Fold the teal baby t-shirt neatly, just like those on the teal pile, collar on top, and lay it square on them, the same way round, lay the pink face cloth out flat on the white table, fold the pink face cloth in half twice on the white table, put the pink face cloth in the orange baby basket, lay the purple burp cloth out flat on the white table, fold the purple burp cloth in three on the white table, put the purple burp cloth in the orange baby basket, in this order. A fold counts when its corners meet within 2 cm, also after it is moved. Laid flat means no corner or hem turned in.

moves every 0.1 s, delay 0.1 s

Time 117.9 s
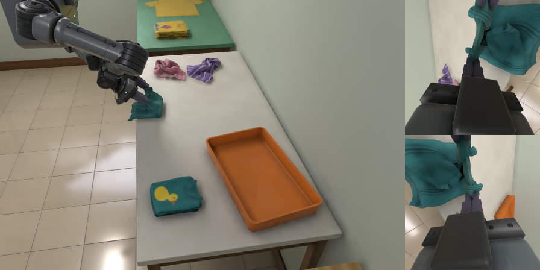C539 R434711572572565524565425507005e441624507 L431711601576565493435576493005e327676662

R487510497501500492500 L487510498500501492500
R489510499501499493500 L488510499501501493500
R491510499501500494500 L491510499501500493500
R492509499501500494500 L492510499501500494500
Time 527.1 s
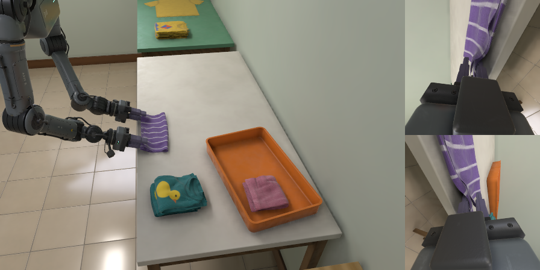C539 R440728514592537515537407506018e362650454 L432728565592538515463593494019e334649595

R495499499499500508500 L495499500499500508500
R490499498499500510500 L490500498498500510500
R486499497498500509500 L486500497498500509500
R484499498498500508500 L484499497499500508500
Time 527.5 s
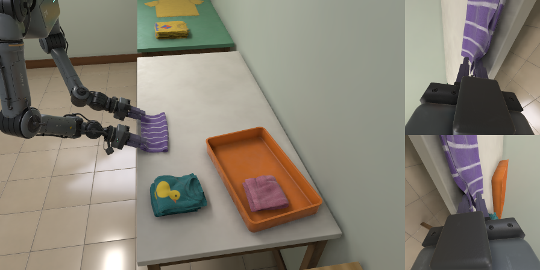C539 R438727514587548514547412507018e361649448 L430727565587548514452588492019e331648600

R486499498499500507500 L485498498499500507500
R488498499500500506500 L488497498499500506500
R491497499499500504500 L492497499500500504500
R493496499499500503500 L494497499500500503500
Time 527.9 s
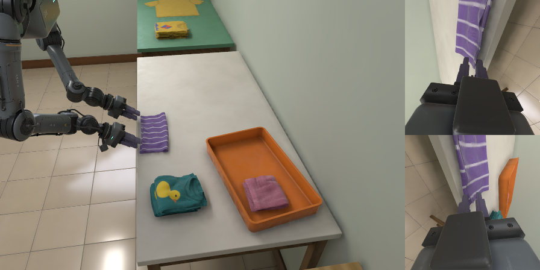C539 R432727513581557513557418509018e358647444 L424726564581558513443582491019e326647603

R495496499500500502500 L495496499499500502500
R497497499500500502500 L496496500499500502500
R498497500 L497497500
R499497500500500501500 L499498500500500501500
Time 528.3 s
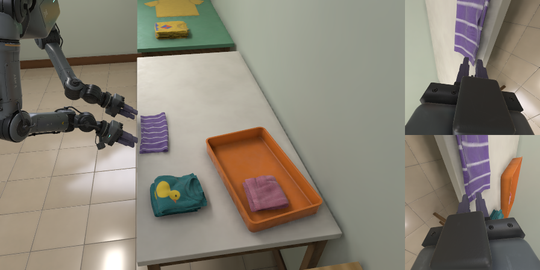C539 R429725513578561513560421510018e357646442 L421725564578561512440579490019e324646604

hold
L500500500
R500500500
hold
R500500500500500500533 L500499500500500500533
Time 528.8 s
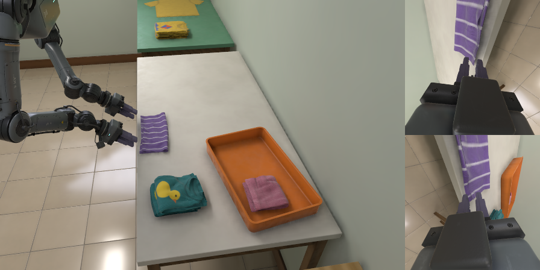C539 R429724513578561513561421510018e357646441 L421724564578562512439579490019e324646604

R501498500500500502500 L501498500500500502500
R502496500499500504500 L502497500500500504500
R504495500499500505500 L504495500499500505500
R505495500499500506500 L505494500499500506500
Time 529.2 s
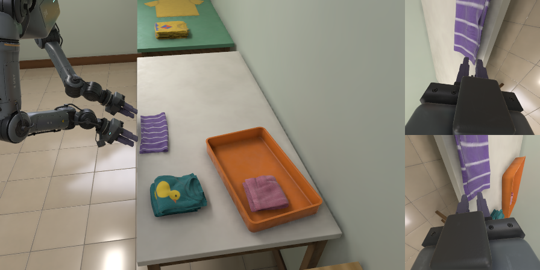C539 R430723512575565512564424510029e357646440 L421723564575565512436576490021e324646605

R506494499499500508500 L506493500499500508500
R507492499498500509500e510499493 L507492500498500509500
R508492500498500511500 L508492500498500510500
R508493501498500512500 L508492501498500512500
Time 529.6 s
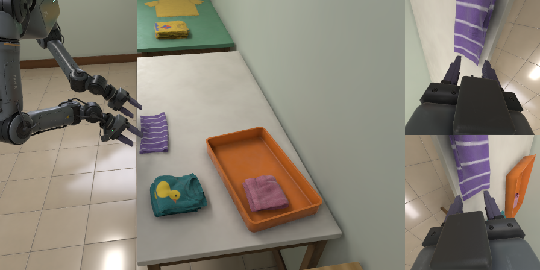C539 R432720512567574510573433512051e360645438 L424720564567574510427567488052e325646606

R509493500498500514500 L509493501498500514500
R510495501498500515500 L510496500498500515500
R511498501498500516500 L511498500497500516500
R510500502498500517500 L510500502497500517500
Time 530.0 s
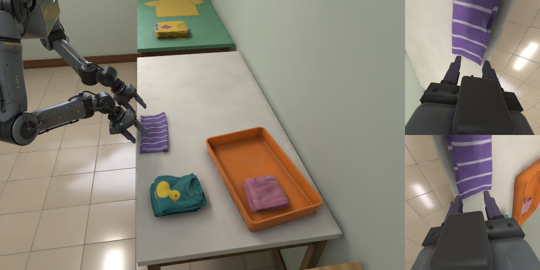C539 R436718513549587508586450513051e364646437 L428718564549587508414550486052e330647606

R510501501497500517500 L510502503498500517500
R509502501497500516500 L509503502498500516500
R508503501498500515500 L508502501497500515500
R507503501498500514500 L507502501497500514500
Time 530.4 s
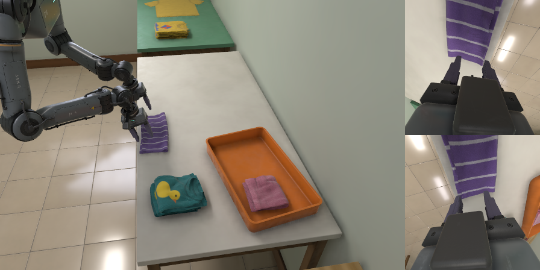C539 R441718513526597504595474515051e364649446 L433718565526596504405526485052e337650599

R506503501498500512500 L506503501498500512500
R507503501498500510500 L506503501499500510500
R505503501498500508500 L505503501499500509500
R504503501499500507500 L504503501499500507500
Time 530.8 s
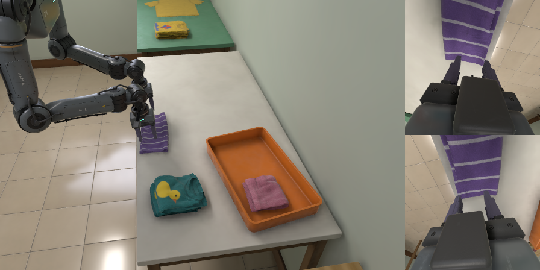C539 R444720513508600501598492515051e365651461 L435720565508600501402509485052e345651591

R503502500499500506500 L503502500499500506500
R502502501499500504500 L502502500499500505500
R502501501500500502500
hold
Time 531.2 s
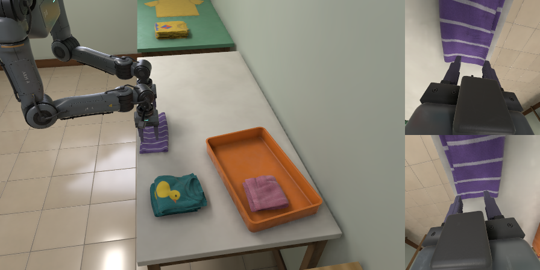C539 R445721514501600500599499515051e368651467 L437721565500600500401500485052e350651587

hold
hold
R500502499 L502502501500500500468
R500504497 L503505503
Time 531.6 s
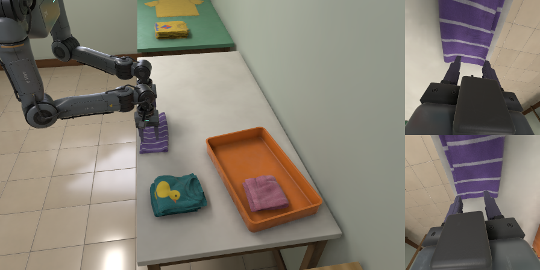C539 R445721514500600500599500515051e368651467 L437721565500600500401500485052e350651587

R499506496 L503507505500500499500
R499508496 L504508505
R499510496 L504510505500500499500
R500511496 L505511505
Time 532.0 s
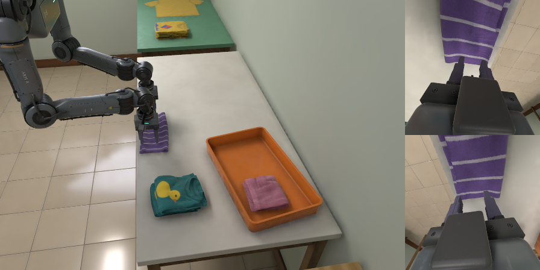C539 R444724512500600500599500515051e368651467 L438724567501600500401501485030e351651586

R500511498 L503512504501500499500
R500511499 L502512502
R501511500 L500511501
R501510500 L500509500
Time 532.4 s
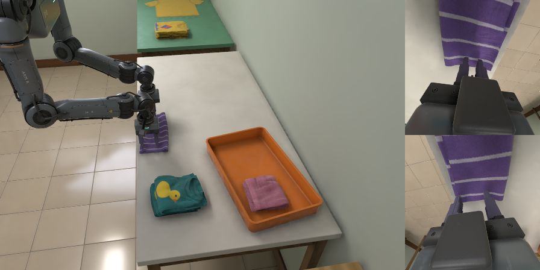C539 R444729511500600500599500515051e368651467 L439729569502600501401502485020e353651585

R500508500 L500507500
R499506500 L500505500
R500505500 L500504500
R500503500 L500503500
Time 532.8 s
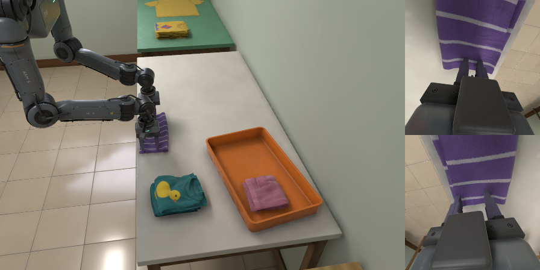C539 R445732511500600500599500515051e369651468 L439732569502600501401502485020e353651584

R500501500
hold
R500501500
hold
L500501500500500500516
L502501500
L504501501
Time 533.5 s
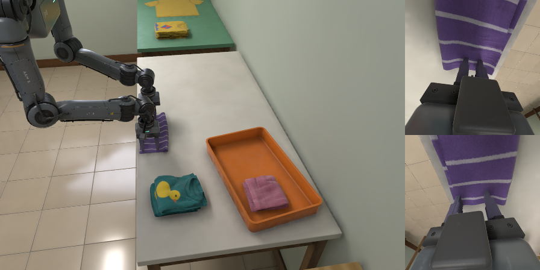C539 R445733511500600500599500515051e369651468 L439733569502600501401502484020e354651584

L505501501
L504501501
hold
hold
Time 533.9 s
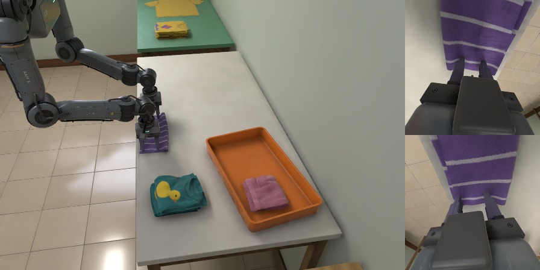C539 R445733511500600500599500515051e369651468 L441733569502600501401502485036e355651584

hold
L502501500500500499511
L503501501
L503501501
L503501501
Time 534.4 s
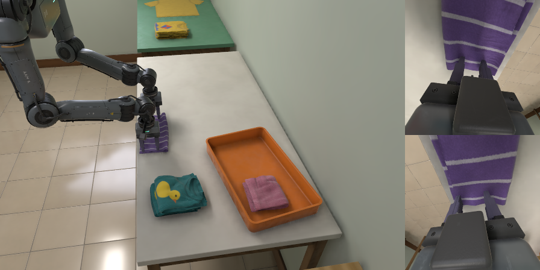C539 R445733511500600500599500515051e369651468 L442733569502600501401502484036e356651584

hold
hold
hold
hold
L502501501500500500514
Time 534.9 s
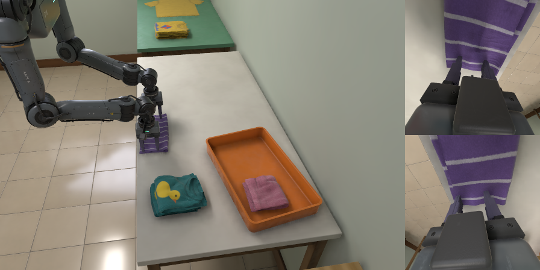C539 R445733511500600500599500515051e369651468 L443733569502600501401502484047e357651584

L504501501
L504501501
L503501501
hold
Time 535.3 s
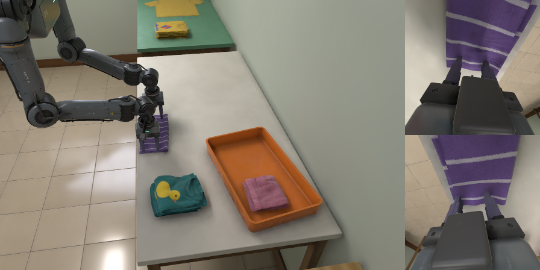C539 R445733511500600500599500515051e369651468 L444733569502600501401502484049e358651583

hold
L499501500
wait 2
R500499500 L499499500
R500497500 L499497500
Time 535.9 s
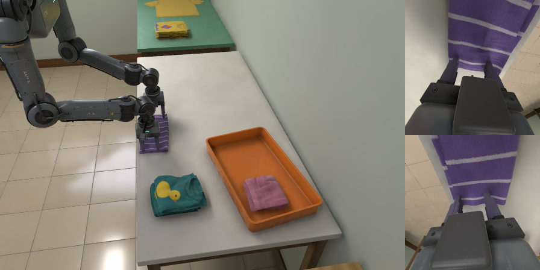C539 R445733511500600500599500515051e369651468 L445733570502600501401502484061e358651583

R500494500 L499495500
R500491500 L500491500
R501489501 L499488499
R503487503 L496487497500500501500
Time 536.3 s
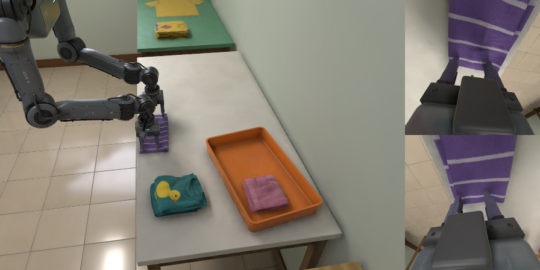C539 R445730511500600500599500515051e369651468 L444730569502600501401502484061e357651584

R505486505 L493487494
R507487506 L491488492499500501500
R506490506 L492490493
R505493505 L494493495500500501500
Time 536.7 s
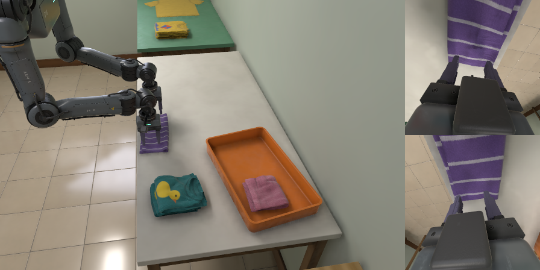C539 R447724513500600500599500515051e370651468 L441724567501600500401501484061e354651585

R503496502 L497497498
hold
hold
hold
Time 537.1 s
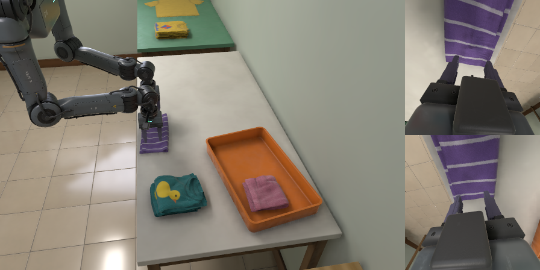C539 R448722514500600500599500515051e371651469 L440723566500600500401500484061e353651586

L500500500
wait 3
R500502499500500500469
R500503498
R499505497
R498506496
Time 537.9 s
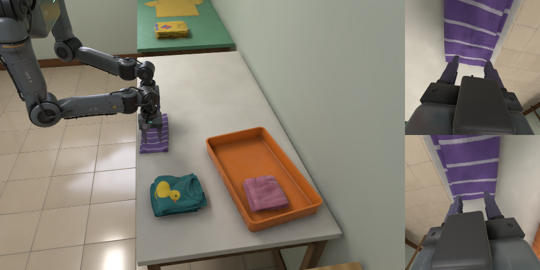C539 R448723514500600500599500515051e371651469 L440723566500600500401500484061e353651586

R498508495500500499500
R499509496
R499510498500500499500
R500510499
